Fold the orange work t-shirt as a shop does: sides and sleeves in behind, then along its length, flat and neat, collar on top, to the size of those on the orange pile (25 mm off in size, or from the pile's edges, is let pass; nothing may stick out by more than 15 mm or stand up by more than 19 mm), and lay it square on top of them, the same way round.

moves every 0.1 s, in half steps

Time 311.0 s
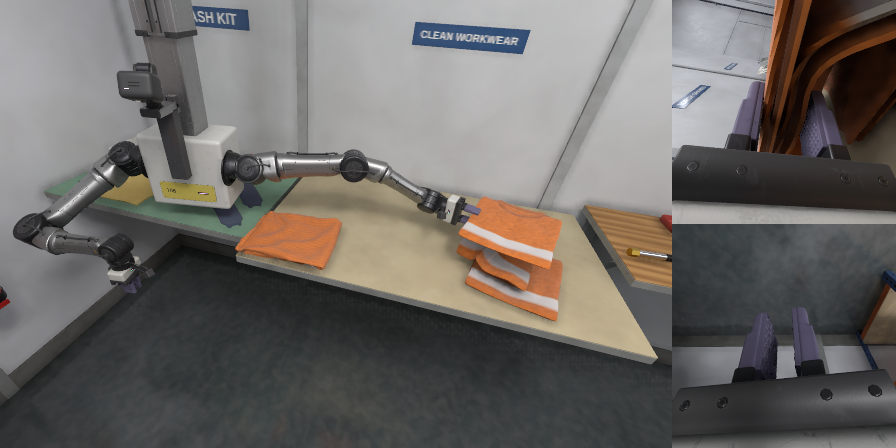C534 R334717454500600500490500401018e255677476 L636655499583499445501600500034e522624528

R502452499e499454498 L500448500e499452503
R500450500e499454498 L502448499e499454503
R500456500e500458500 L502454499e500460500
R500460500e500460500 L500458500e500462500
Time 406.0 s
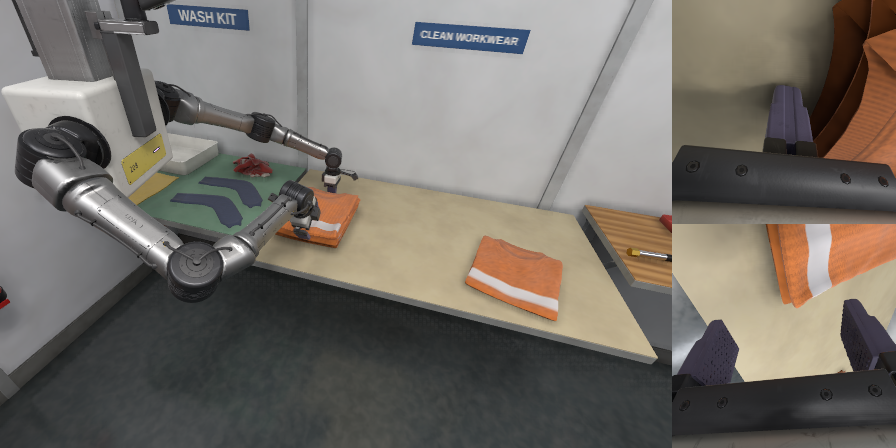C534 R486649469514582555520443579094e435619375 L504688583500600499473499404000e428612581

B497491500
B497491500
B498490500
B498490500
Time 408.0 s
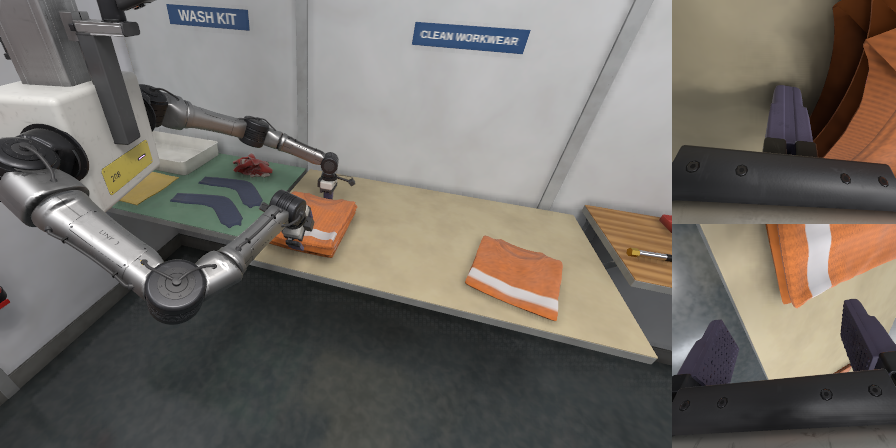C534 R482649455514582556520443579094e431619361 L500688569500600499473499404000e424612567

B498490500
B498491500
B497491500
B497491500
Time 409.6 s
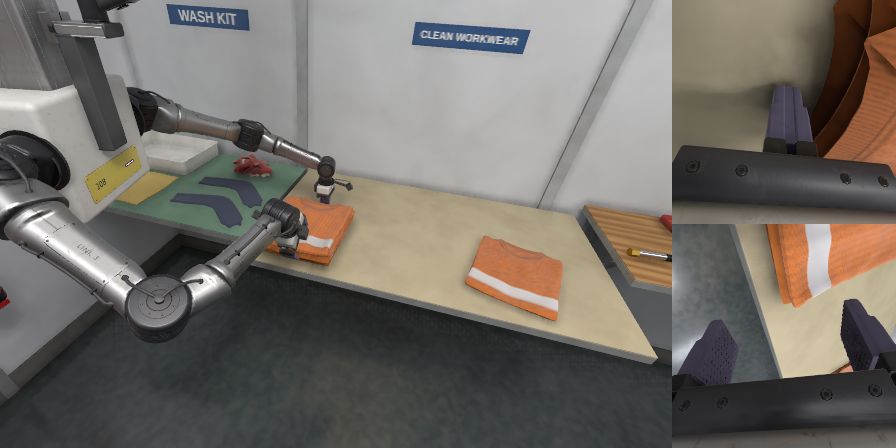C534 R479649444514582555520443580094e428619351 L497688558500600498473498404000e421612556

B498492500
B498491500
B498490500
B497490500
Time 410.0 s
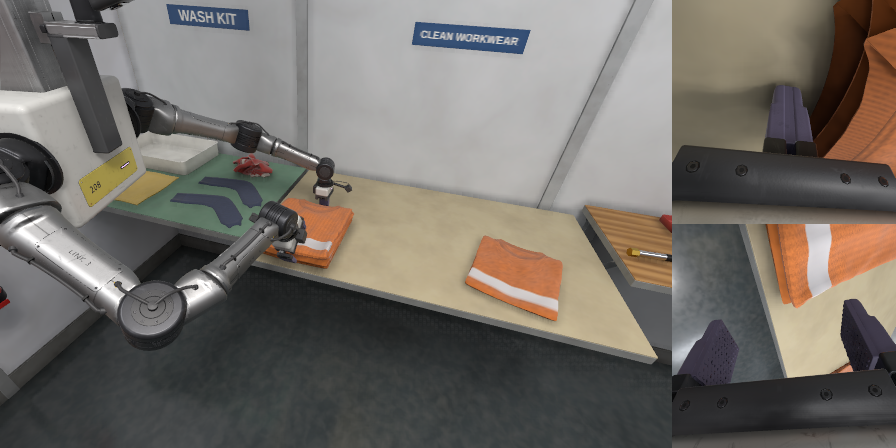C534 R478649440514582555520443580094e427619347 L496688554500600499473499404000e420612552

B497490500
B498491500
B498491500
B498492499
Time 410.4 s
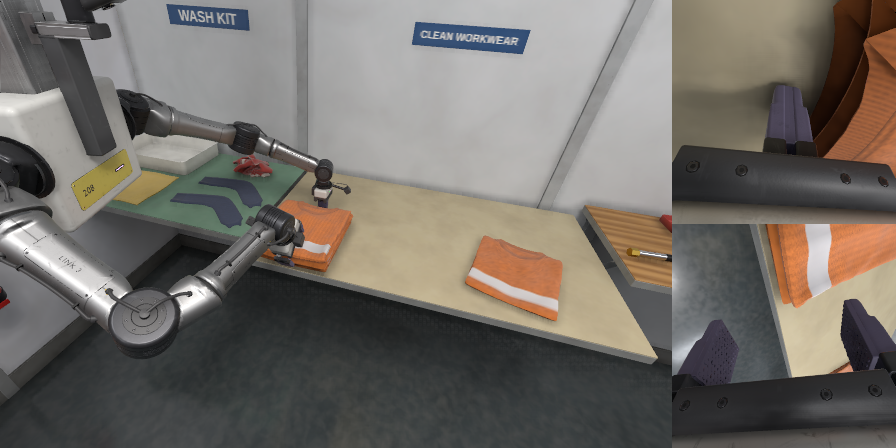C534 R477649436514582556520443579094e426619343 L495688550500600499473499404000e419612548

B498493500
B498494500
B499495500
hold
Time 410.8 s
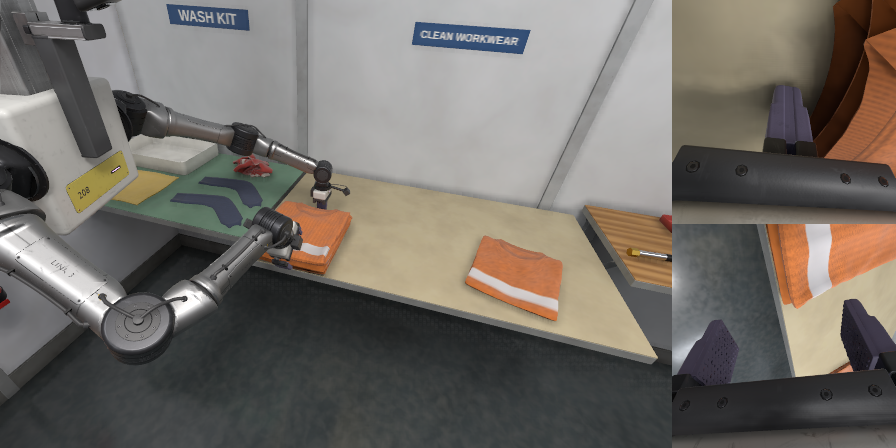C534 R476649434514582555520443579094e425619340 L494688548500600499473499404000e419612546

B500499500
B499499500
B499497500
B499495500
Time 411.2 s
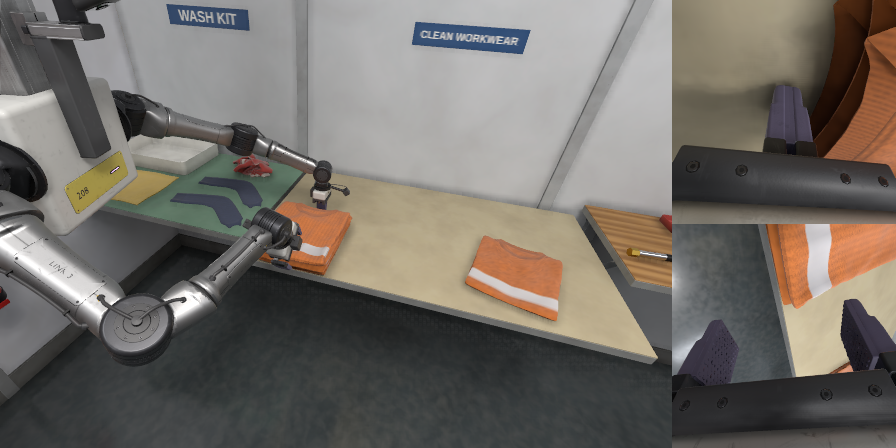C534 R476649433514582556520443579094e425619339 L494688547500600499473499404000e418612545

B498494500
B498492500
B498491500
B498491500
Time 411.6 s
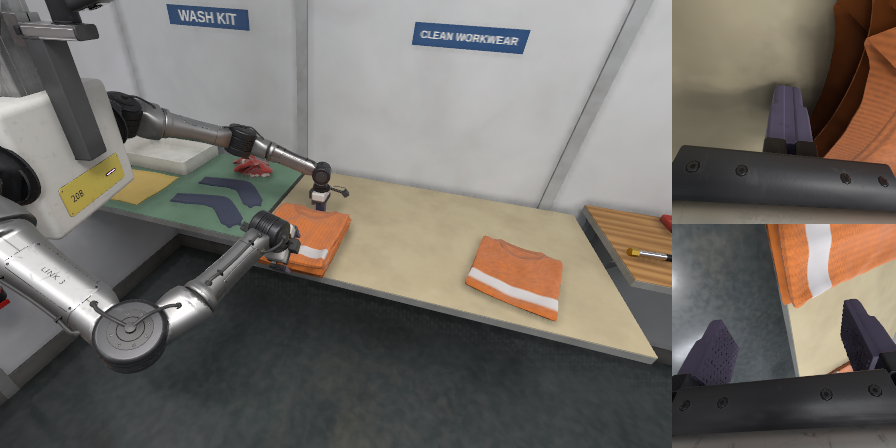C534 R475649429514582555520443579094e424619336 L493688543500600499473499404000e417612542

B498491500
B498492500
B498493500
B499495500
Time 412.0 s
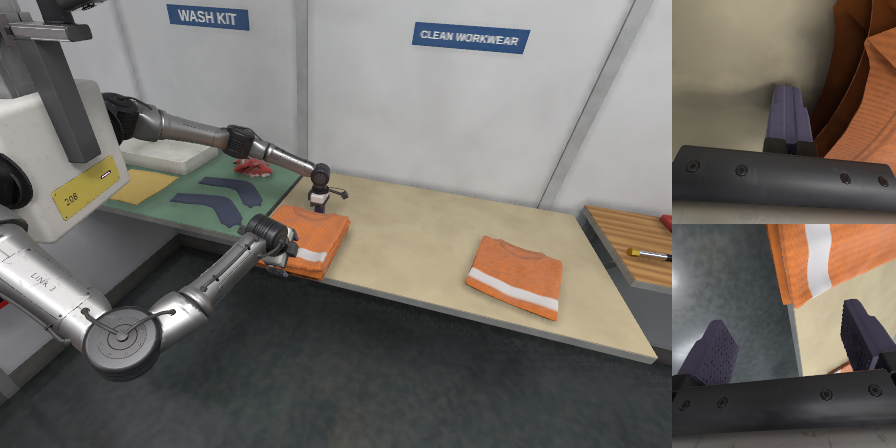C534 R474649426514582555520443579094e423619332 L492688540500600499473498404000e416612538

hold
hold
hold
hold
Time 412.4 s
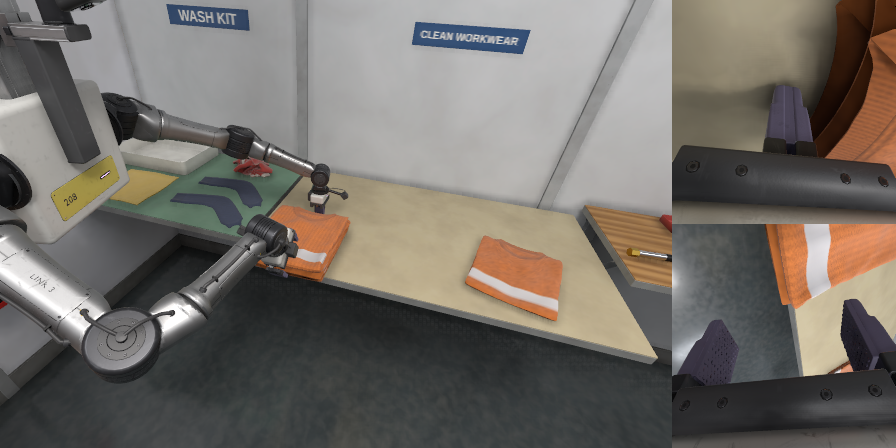C534 R474649426514582555520443579094e423619332 L492688540500600498473498404000e416612537

hold
hold
L500500500e497508497
Le494518496
Le491524495
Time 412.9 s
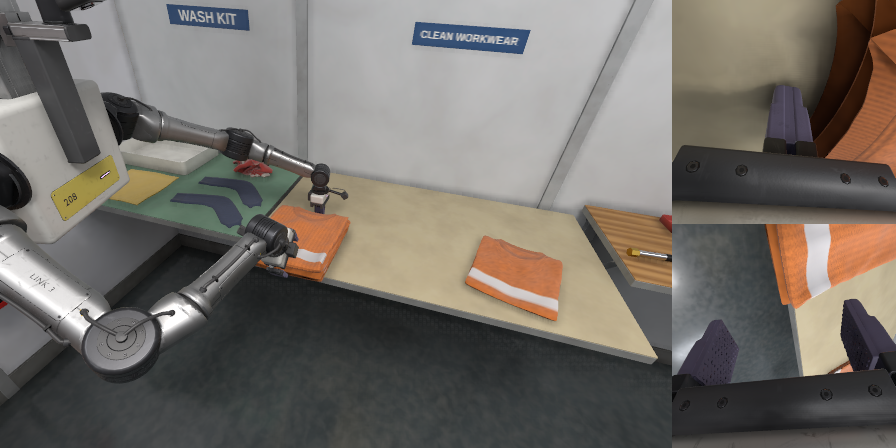C534 R474649426514582555520443580094e423619332 L492688540500600498473498404000e416613537

Le492526493
Le493524490
Le493524490
Le494524487
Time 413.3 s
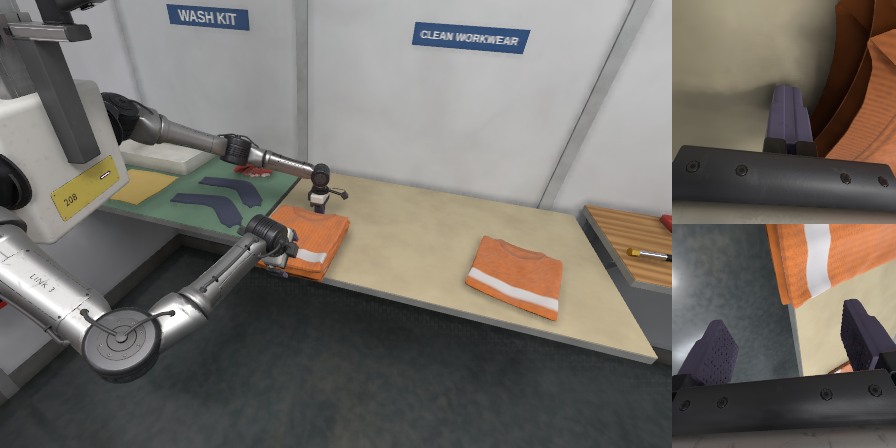C534 R474649426514582555520443580094e423619332 L492688540500600498473498404000e414619535

Le494522487
Le496522486
Le495522485
Re507478492
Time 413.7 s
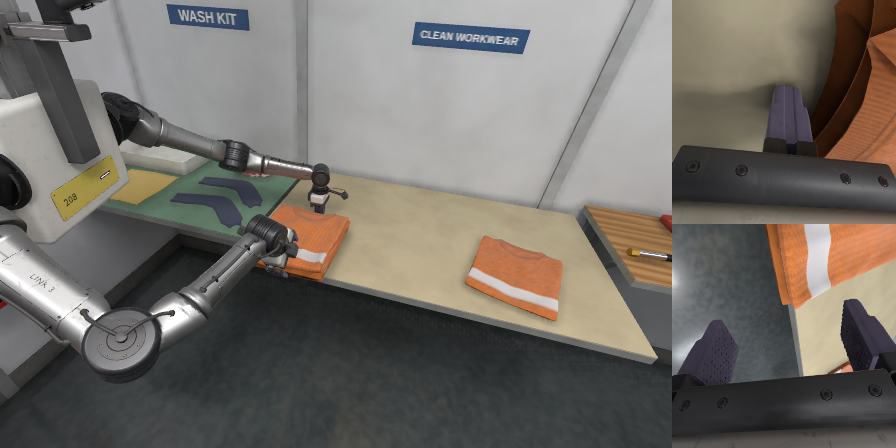C534 R474649426514582555520443579094e423619332 L492688540500600498473498404000e413624532

Re517452485
Re521442484
Re523436487
Re523432494
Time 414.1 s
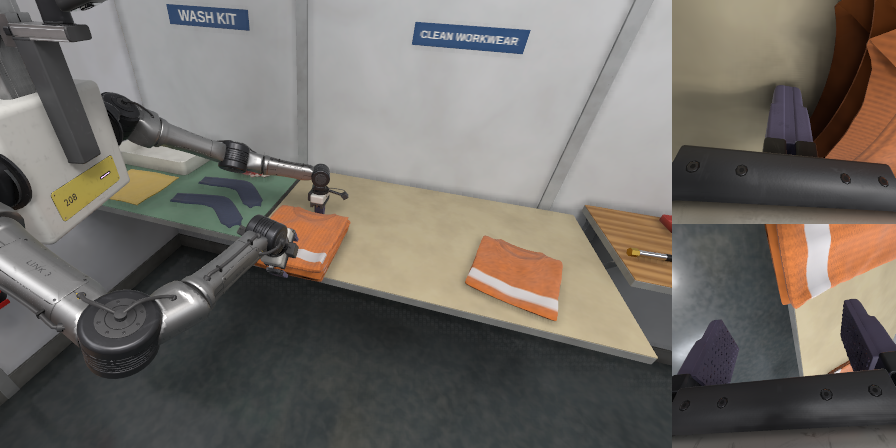C534 R474649426514582555520443579094e427607329 L492688540500600498473498404000e413624532

Re520434495
Re518436501
Re518434505
Re518432510
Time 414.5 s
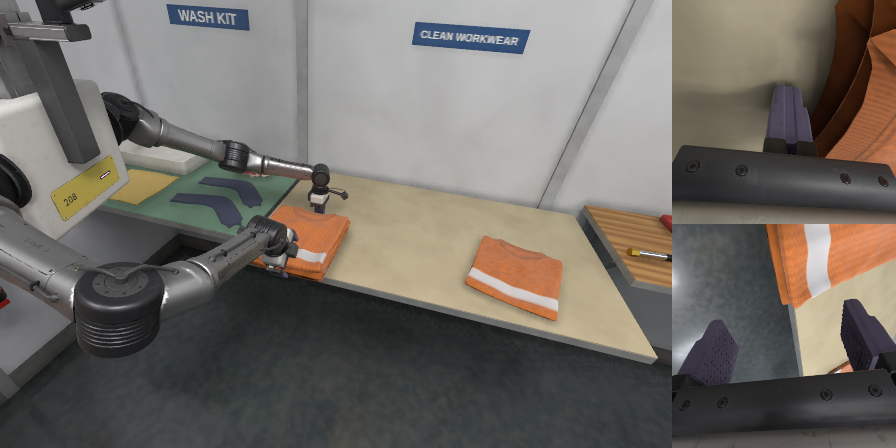C534 R474649426515582555520443579094e431593329 L492688540500600498473498404000e413624532

Re515438513
R498500501e509452511 L500494504
R496504502504500498500e504476505 L501480513
R494508501506500499500 L503468521
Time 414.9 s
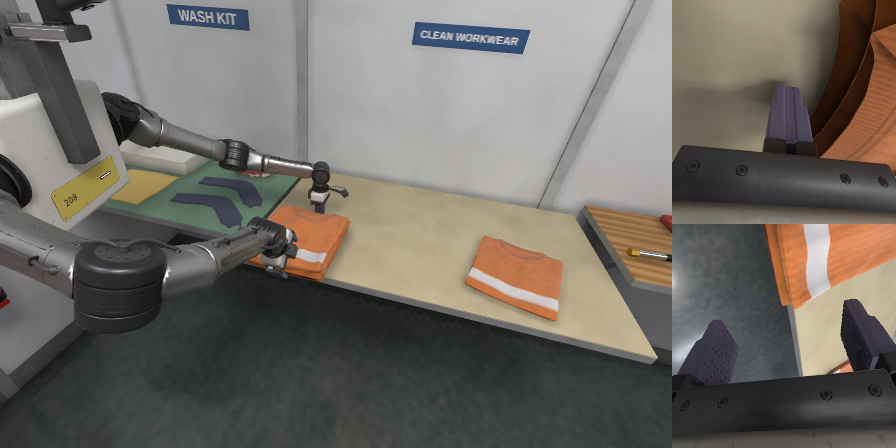C534 R473650426515581557520441578094e434583331 L492685541500600498473498404000e413623533

R494510501506500499500 L503460525
R496510500507500497500 L499458522497498499500
R494510501507500497500 L493460514492494497500
R492510502508500498500 L485462507489490494500
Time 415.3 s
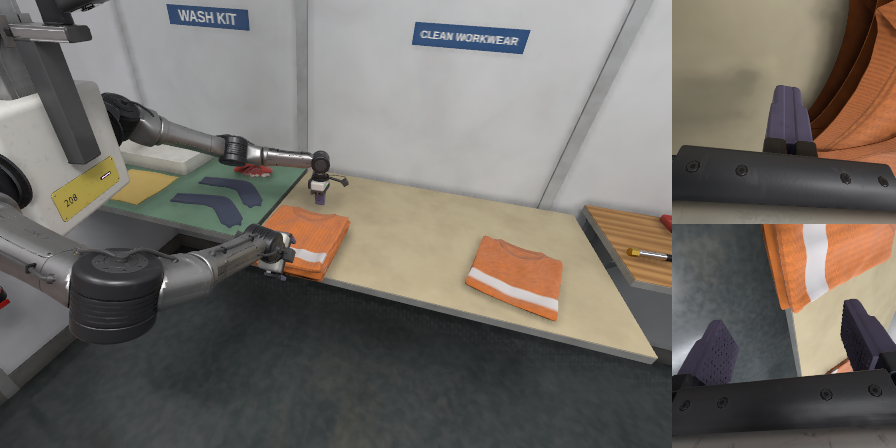C534 R472652426516577561519437575094e433585329 L492676545502600495476495403000e411621537

R493512503510500498500 L481462502486486493500
R495512503510502498500 L481460502484484494500
R495512503510502498500 L481456502481484493500
R495510504511500495500 L478454501481484493500
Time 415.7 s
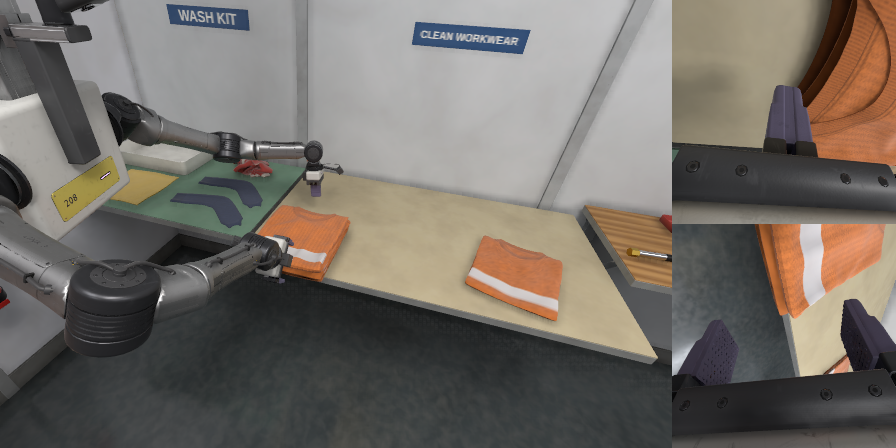C534 R471654427518572567518431570094e431589327 L487667546509598483487484402000e403621545

R494512505512500497500 L478452501481484491500
R493514503512500497500 L478456499481484491500
R495514503512502497500 L476464496479482492500
R493514503512502497500 L470474487478482490500
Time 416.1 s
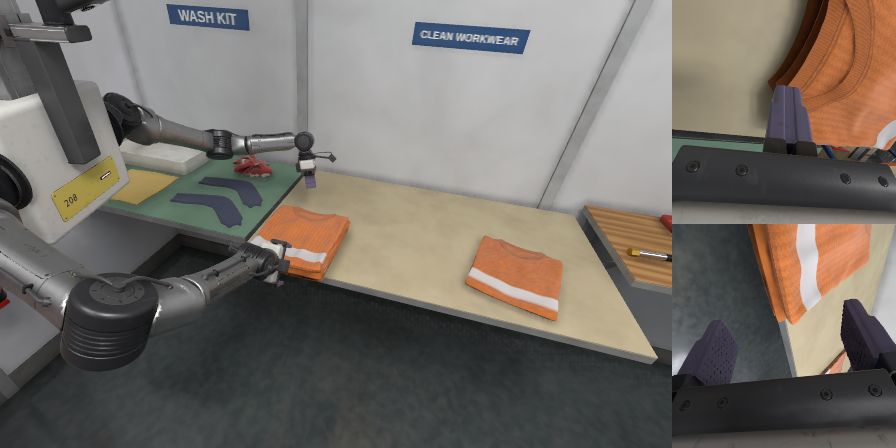C534 R470657428521565573517424563094e429594325 L482658545518594470498470405000e394621552

R493514503514500496500 L467484480478482490500
R492518506514500496500 L465490476478480490500
R494518505514502496500 L463492473476480491500
R494516505514502496500 L462492474476480491500
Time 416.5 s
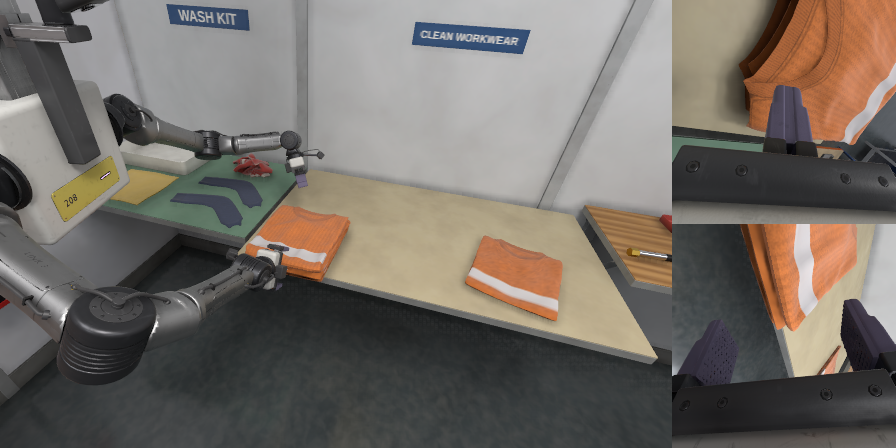C534 R468661429523557579515418555094e427600324 L474655539530586459509454411000e381624557

R492516506514502496500 L463492473475480489500
R493516508514500496500e501508506 L463492473475480489500e434522504
R492518510514500496500e518480520 L462492474475480489500
R494516507514502496500e520472524 L462492474475478489500
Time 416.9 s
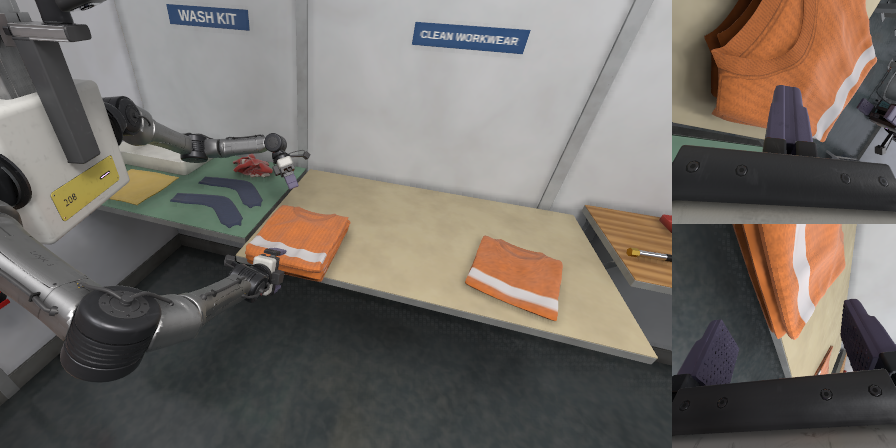C534 R466665431525548584512412546094e428601326 L466653533544575450518438424000e366628558

R495518504514502496500e513486518 L462490475476478491500
R494518505514500496500e504506514 L462490474476480491500
R492516506514500496500e497520508 L462492474477480488500
R492516506514502496500e497522508 L462492475477480488500
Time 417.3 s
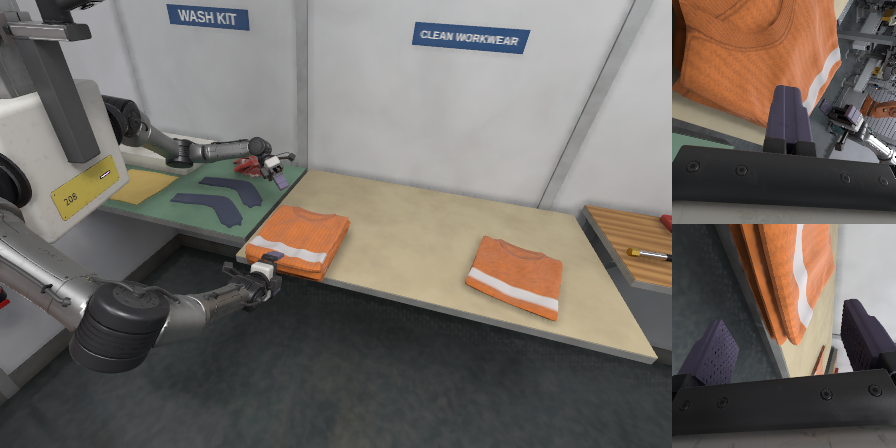C534 R465668432527538589510407536094e429602329 L457651528558561447524424439000e352634556

R492518506514502496500e494526507 L462492475475480489500
R494516505514500496500e494526507 L467494476476480491500
R494516505514500496500e494526507 L470504474478480490500e444526469
R494516507514502496500e493526510 L473512470478480490500e446528463
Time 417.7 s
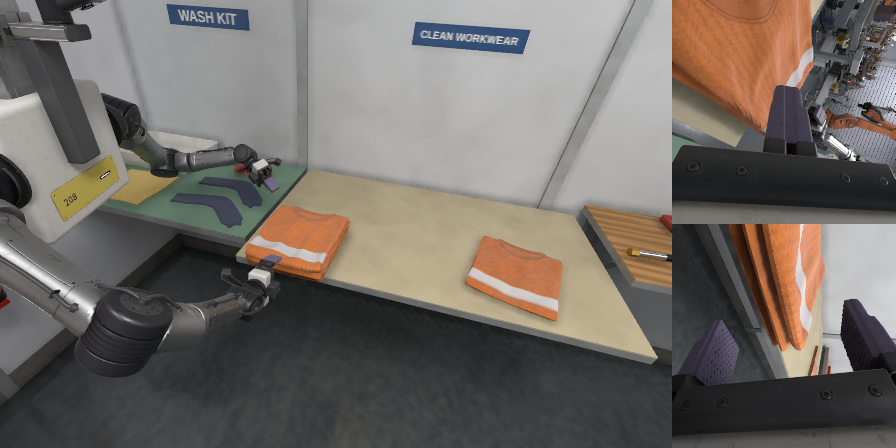C534 R463672433528527592507404526094e428607331 L450651522571547447526413457000e338641549

R496514511512502497500e495526513 L474514472478482490500
R499512512512500497500 L476516471480482489500
R498510514512500497500 L477514473481482491500
R497510512512502497500 L478512475481482491500
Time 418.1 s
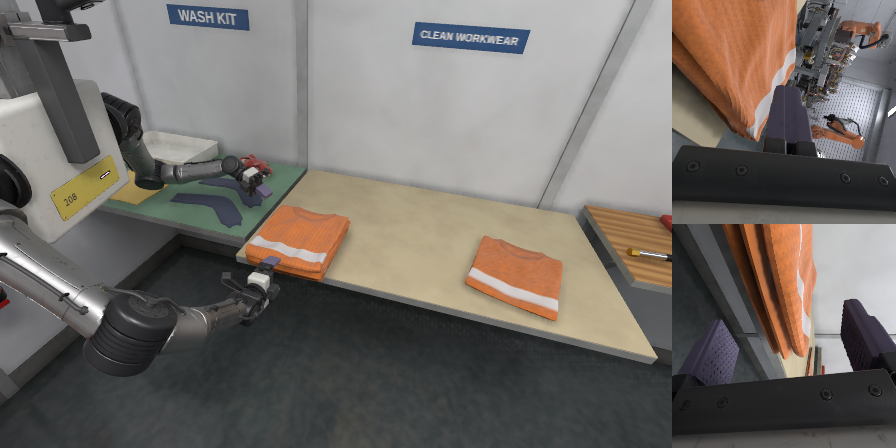C534 R463674436529518594505402517094e427612334 L445654516580534451524406475000e328649538

R497510512512502497500 L477512478481484491500
R499510512512500497500 L478514475483484492500
R501508511509500496500 L479512479483484492500
R500508509509500496500 L482510480483486492500
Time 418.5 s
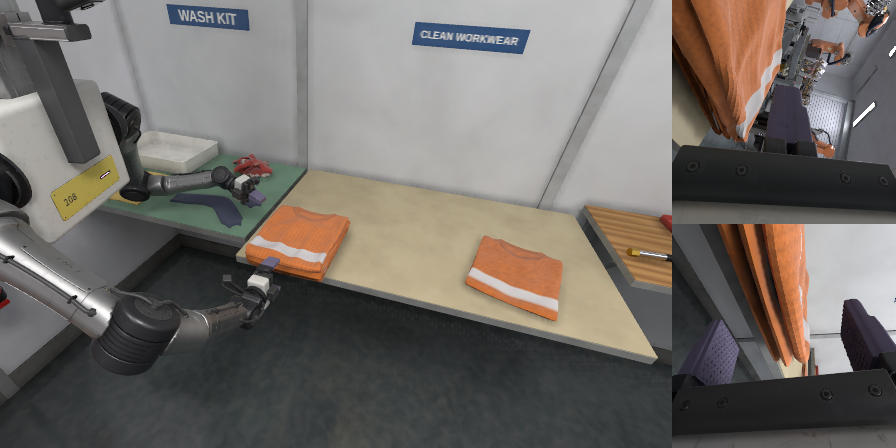C534 R462676438530510595502400510094e426617337 L440657512588523458520403491000e319654525

R498508510510502498500 L482512480484488494500
R498508510508502498500 L483510482486488493500
R500506509507500497500 L483508486489488494500
R500506509507500497500 L484508485489488494500
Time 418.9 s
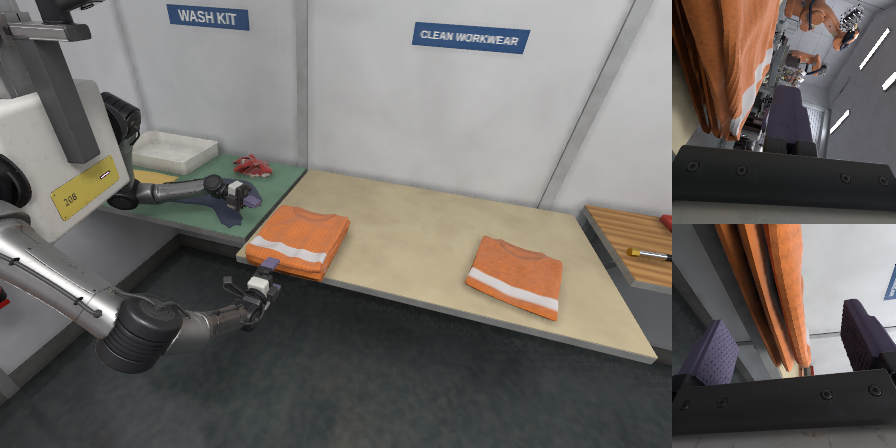C534 R462678440530503595500400503094e425621340 L436659508592515465516401502000e313657514

R499508507506500499500 L487508486489490494500
R498504505504500500500 L489506490489492496500
R501502502 L495504494
hold
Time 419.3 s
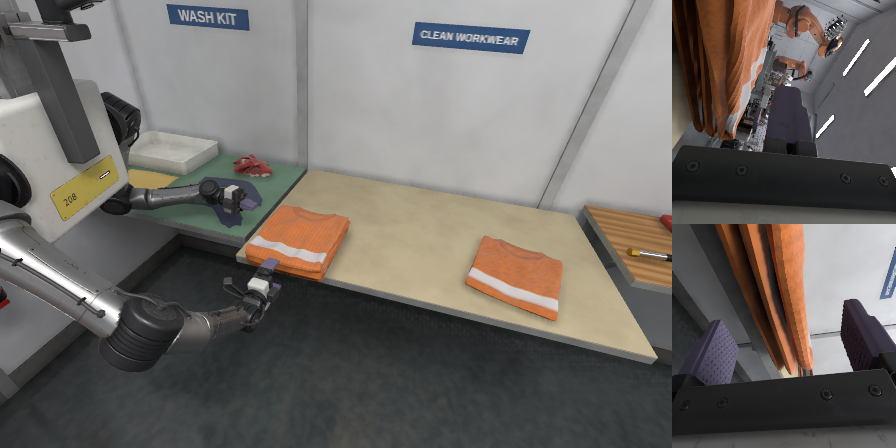C534 R462679441531500595500400500094e424623342 L434660506594510468514401509000e310658507

R501500502
hold
hold
hold
R499500498
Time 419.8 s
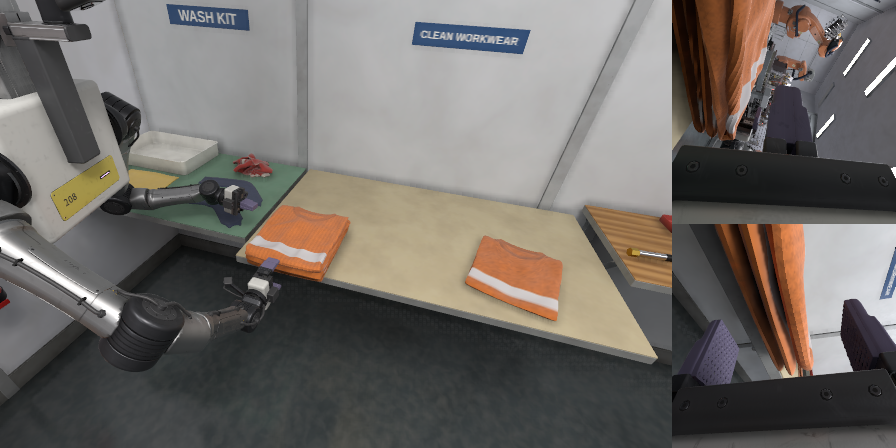C534 R462679441531500595500400500094e424623342 L435660506594510468514401509000e310658507

hold
hold
hold
R502500508 L500500500500500500540
R505500515 L500502500500500500540
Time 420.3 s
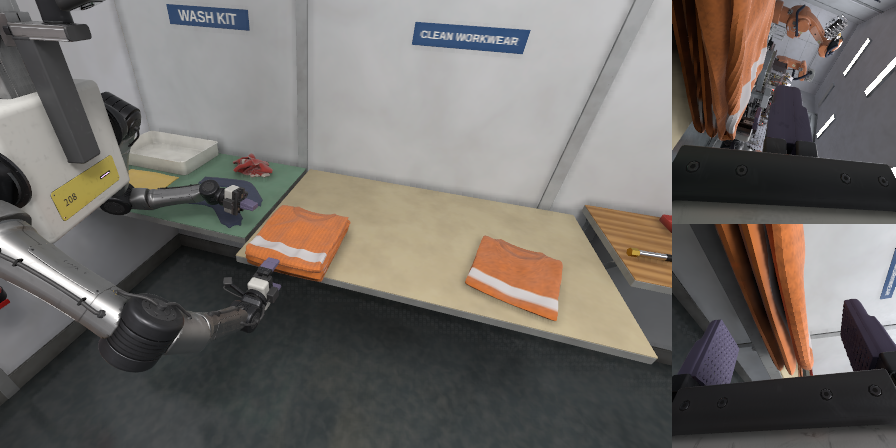C534 R462679442531501595500400500094e424623342 L435660506594510468514401509000e310658507

R507500521 L500504500500500500540
R509500524502502499500e505502526 L502504499500500500540
R508500527 L501502497500500500540
R510500531 L502504499500500500540
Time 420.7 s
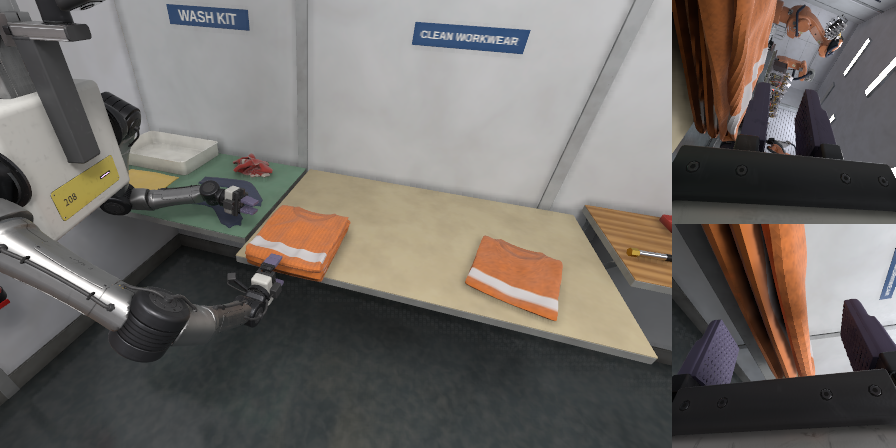C534 R463679447531500595500400500094e425624348 L435661505594510468514401508030e311658507

R510500531 L500504500500500500540
R512500530 L502504499500500500540
R510500526 L501506497500500500540
R509500524 L501506497500500500537
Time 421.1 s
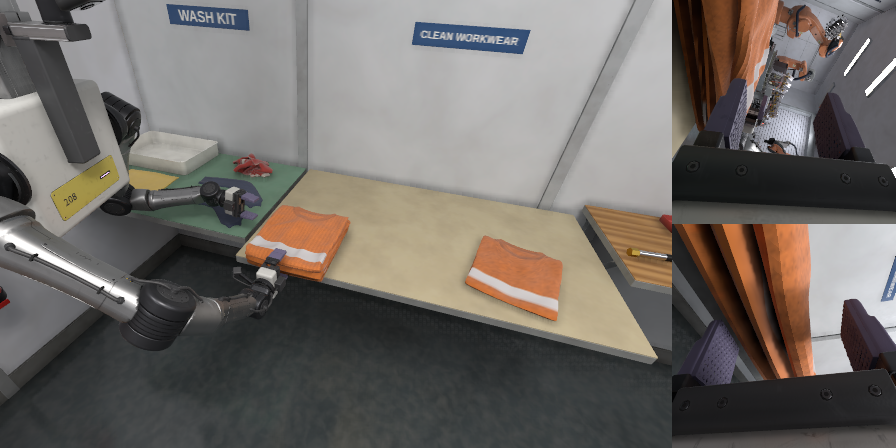C534 R466679453531499595500400499094e425625354 L435662505594510468514401508066e311658507

R507500521 L501506497
R506500517 L502504499
R502500510 L502504499
L502506499
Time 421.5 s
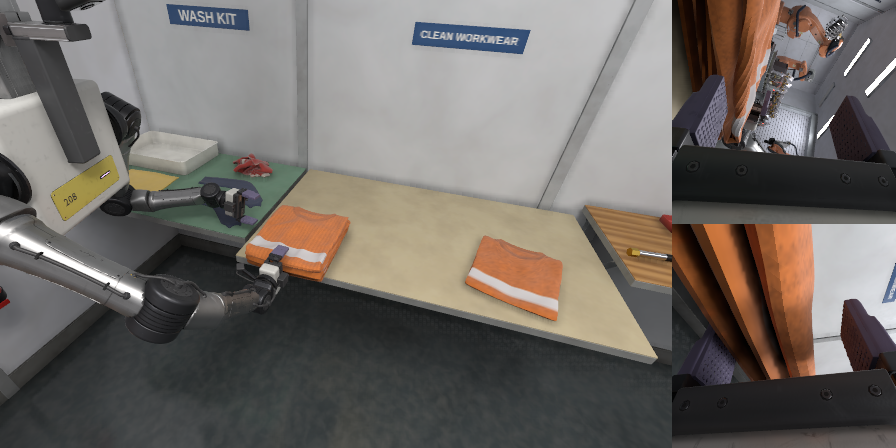C534 R467679457531500595500400500094e425626357 L435663505594510468514401508094e311658506

R500498500 L501506497
R500496500 L501506497
R500492500498500501500 L502506499
R503488501 L502506499
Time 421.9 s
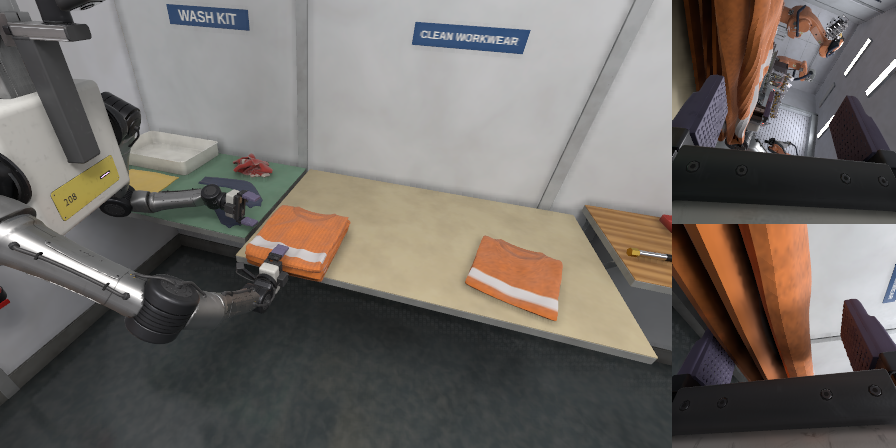C534 R467678457531500595500400500094e426625357 L436664504594510468514401508094e312659505

R503486501497500499500 L501506497
R501482502496500500500 L503506497
R501478502496500502500e511480491 L504506498
R501476502496500502500
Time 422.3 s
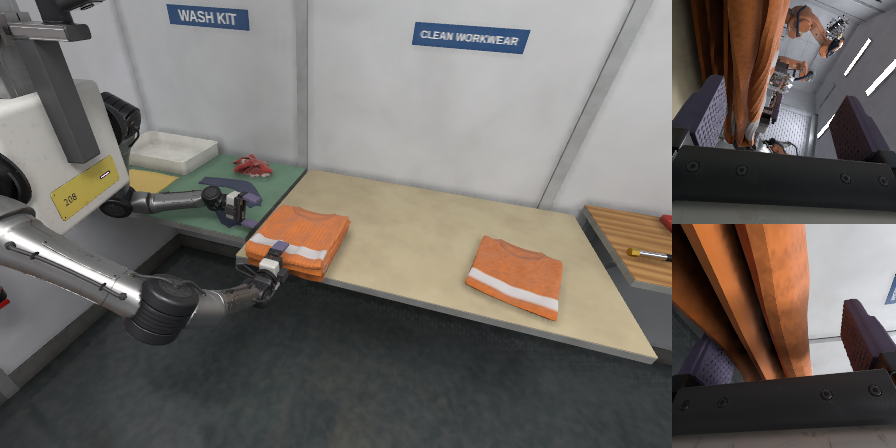C534 R467675457532503595501400503094e427622355 L436666504594510468514401508094e312659505

R502476504 L502504499
R502476504496500502500 L502506499
R503476505496500502500 L501506497
R503474505496500502500 L501506497
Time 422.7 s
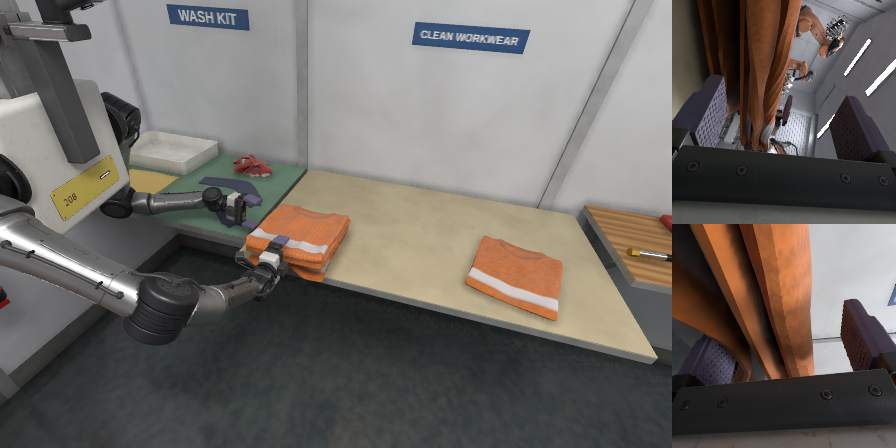C534 R467670458532506595502400506094e429619352 L436667504594510468514401508094e312659504

R501476506496500502500 L502506499
R500476504496498502500 L502504499
R502478504496498502500 L502504499
R502482504496500502500 L502504499
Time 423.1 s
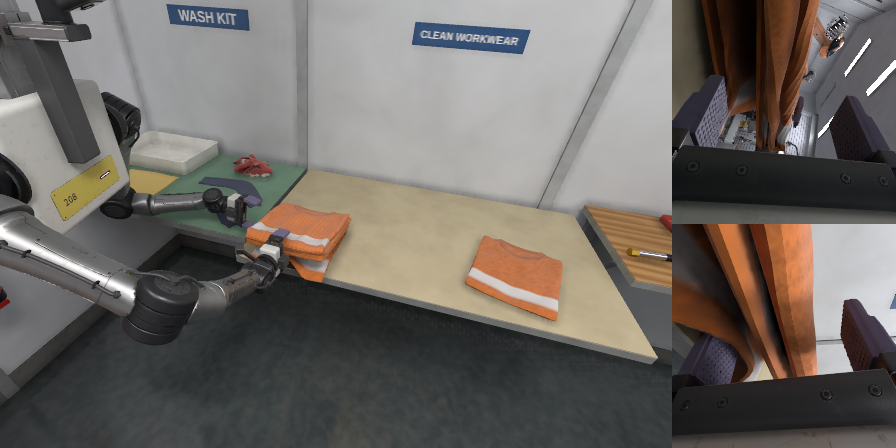C534 R467664459531510595503400509094e430616350 L437668503594510468514401508094e313660504

R502484504 L501504497
R501488502498500501500 L499504498
R501492502
R501494502 L502502499
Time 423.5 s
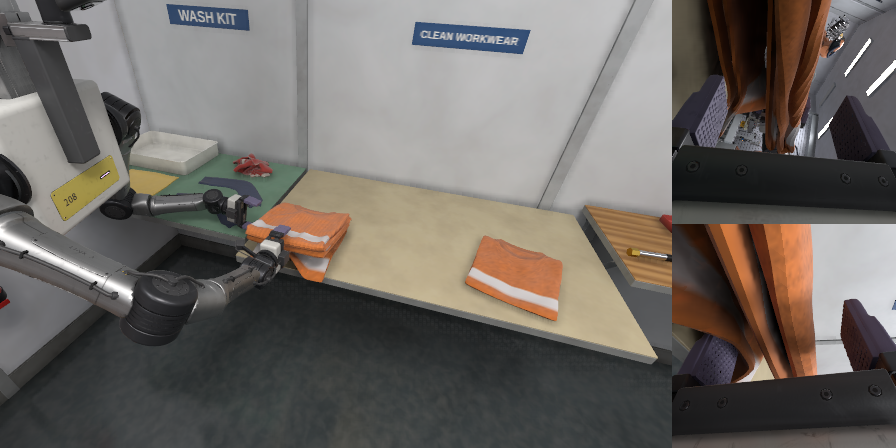C534 R468662460531512594504401511094e430616349 L437669503594510468514401508094e313660503

hold
hold
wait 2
L506502499
L514504496498500501500
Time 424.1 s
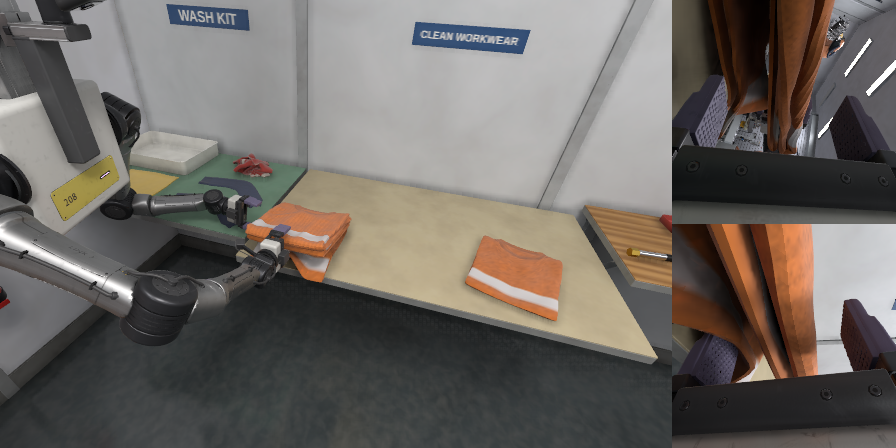C534 R468662460531512594504401511094e430615349 L437669503594510468514401508094e314660503

L521504493497500499500
L525504493497500499500
L527504492
L527502492498500501500
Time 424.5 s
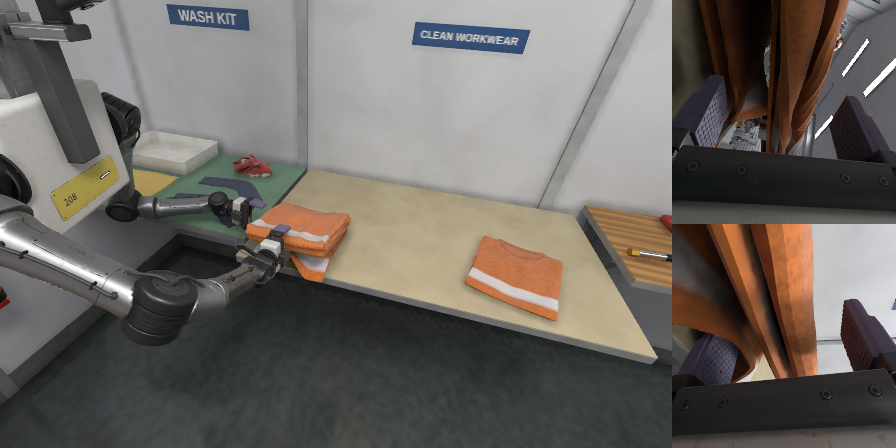C534 R468662460531512594504401511094e430615349 L443670501594509468513401510094e318662503

L529502491
L531502490
L530500488
L530500488
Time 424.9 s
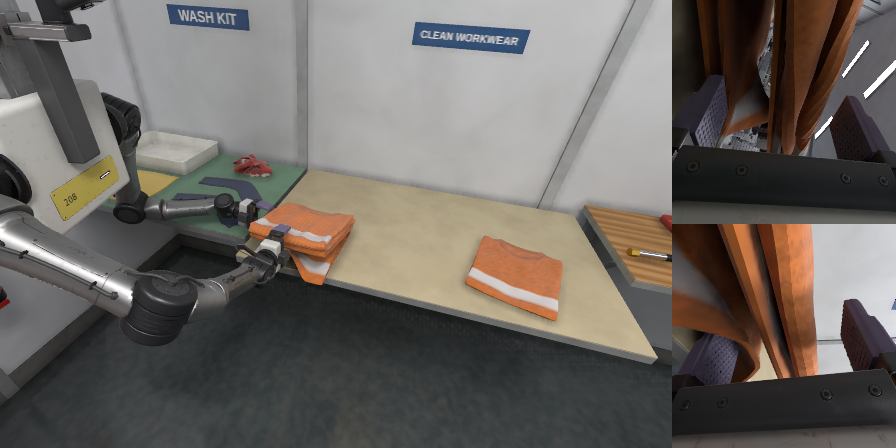C534 R468662460531512594504401511094e430615349 L449670499594510468514402511094e324664503

R500500500500500500500 L528500489
L526500490
L523500492
L520500491
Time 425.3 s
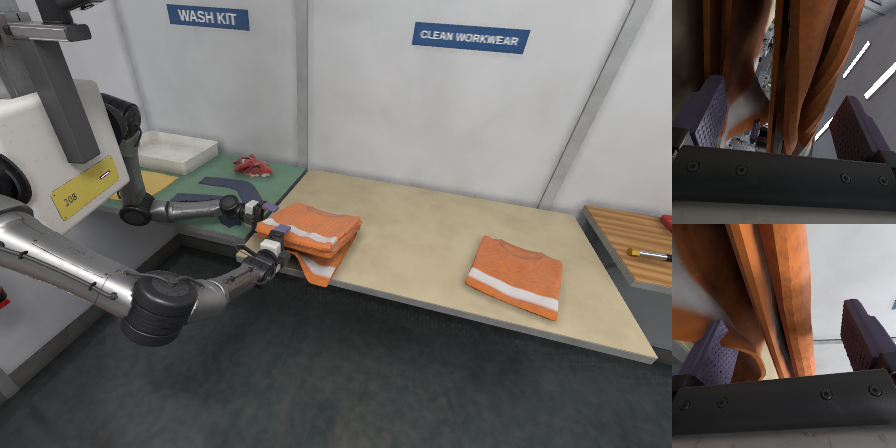C534 R468662460531512594504401511094e430616349 L454670498594510468514402510094e330665503

hold
hold
hold
hold
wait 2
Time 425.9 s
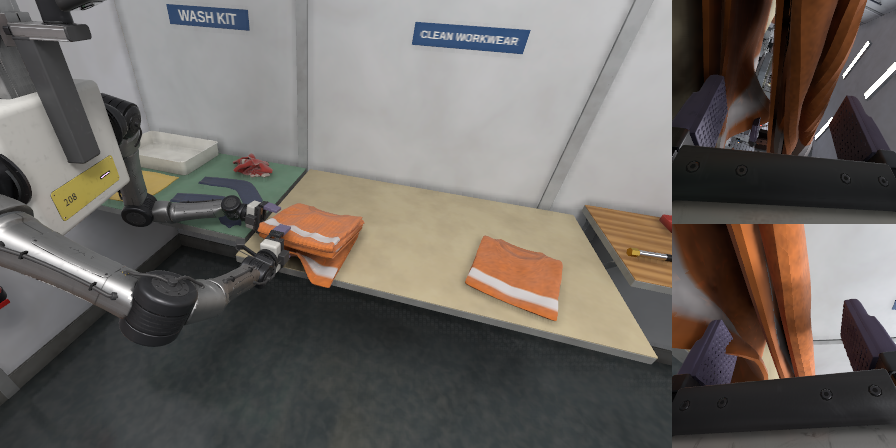C534 R468662460531512594504401511094e430616349 L456671497594510468514402511094e331666502

L481498507500502500460
L460496514500502500460
R498502501 L447494520500500500460
R500504500 L449488519
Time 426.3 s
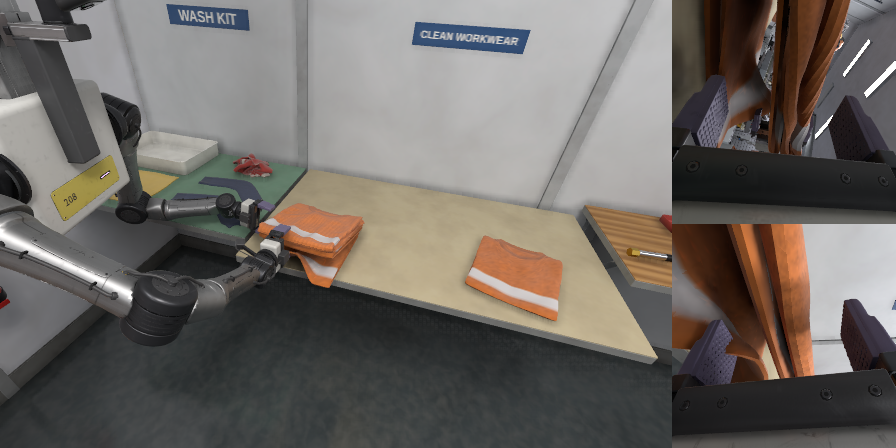C534 R468662460531512594504401511094e430616349 L448670499594510467514402511088e324664504

R501510497502500499500 L468484517503504501460
R500514496504500498500e502500508 L490482516507510501460
R500518496504500498500 L499480518510512502460
R500518496504500498500 L500480520510512502460
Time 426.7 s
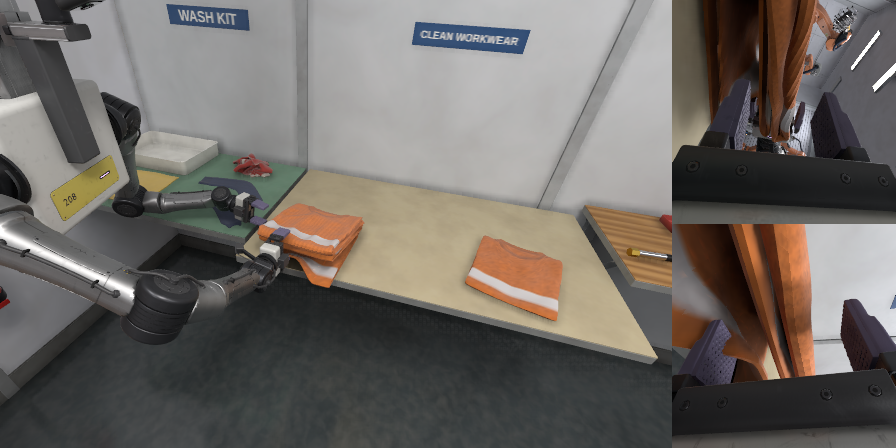C534 R468664459531510595503400509094e430616350 L444666503592513463516401505052e320660510

R497522495504500498500 L498480519511514504460
R498522492505500497500 L498478519511514504460
R500522491 L497474523512516503466
R499522489504500500500 L498474525514518502500
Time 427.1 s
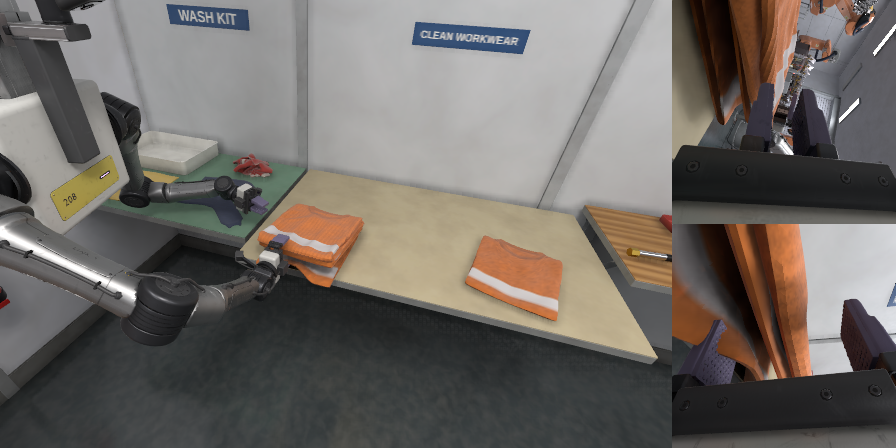C534 R467670457531507595502400506094e429619351 L443661507587519454518402495016e322657522

R496518486506500499500 L504480522515518504500
R495520485 L508490523513518505500
R496518482502500499500 L513494523513520505500
R495518480 L513498525516520506500
